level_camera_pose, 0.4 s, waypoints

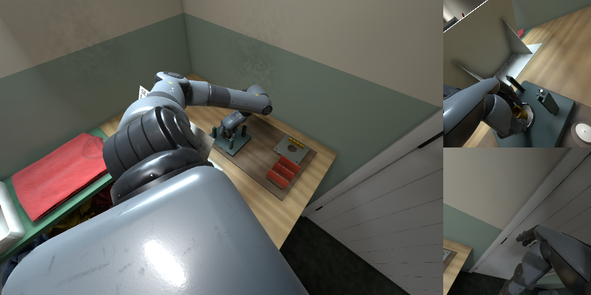R 472 137 213, 0 100 0, 86 0 51, 96, tips 17 -13 122, 29 106 123, 6 107 125, -18 107 121. L 37 639 538, 0 100 1, 91 -1 41, 29, tips 17 -24 124, 26 -69 124, 6 -70 125, -13 -41 58. Base. Head 59 55. Camera 698, 0 82 57, 100 0 0
R618534303500600500586500551096t500500500i500500500m500500500r500500500 L509660385500600501591499541029t500500500i500500500m500500500r500500500 B500500500 E500500

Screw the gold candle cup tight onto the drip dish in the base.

L509660385500600501590499543029i500499500r500501507
